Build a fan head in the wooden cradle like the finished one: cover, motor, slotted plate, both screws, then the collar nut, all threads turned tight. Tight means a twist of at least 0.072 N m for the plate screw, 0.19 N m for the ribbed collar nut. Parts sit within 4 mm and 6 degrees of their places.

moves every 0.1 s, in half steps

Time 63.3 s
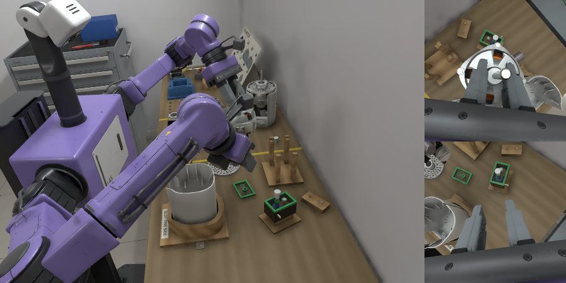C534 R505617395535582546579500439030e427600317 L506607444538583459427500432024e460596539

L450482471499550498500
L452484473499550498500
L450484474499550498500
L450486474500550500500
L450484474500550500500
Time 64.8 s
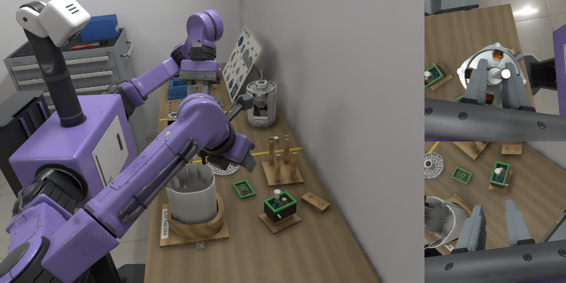C534 R505617395535582546579500439030e427600317 L479602429483582445404500529024e466598529

L452488480500550500500
L454490478500550500500
L457494479499548498500
L467506485500538500500
L478516492500524500500
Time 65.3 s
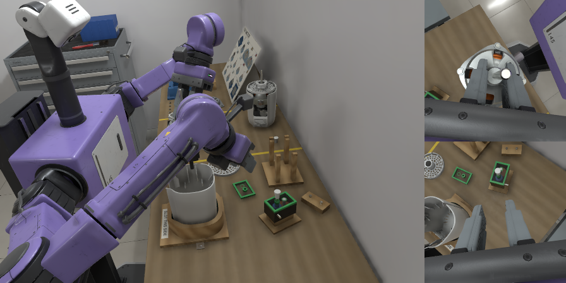C534 R505617395535582546579500439030e427600317 L470602424466582455420500560024e469596521

L489516499500512500500
hold
hold
L500492503498500501500
hold
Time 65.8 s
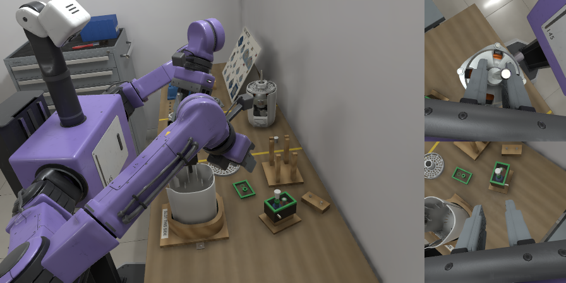C534 R505617395535582546579500439030e427600317 L468605424463582457423500564024e470597520

hold
L498516501
L497538503
L497562503
L498570504
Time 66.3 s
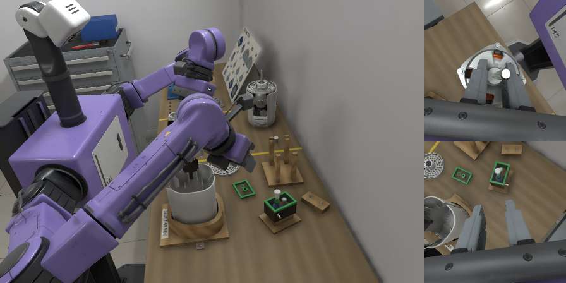C534 R505617395535582546579500439030e427600317 L468611424463582456423500564024e470601522

L500576503
L500576503
L498576501
L500574503
L498576501
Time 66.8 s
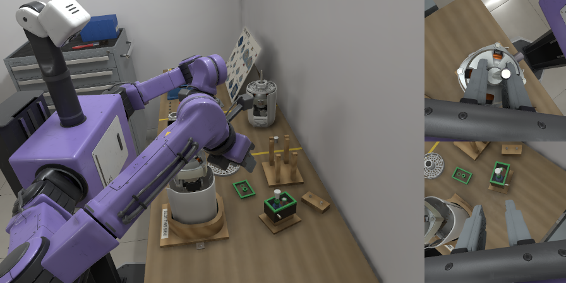C534 R505617395535582546579500439030e427600317 L469628424463582456423500564024e471609526

L498576504e503546513
L498576504e502544512
L500574503
L498570501
L498560501
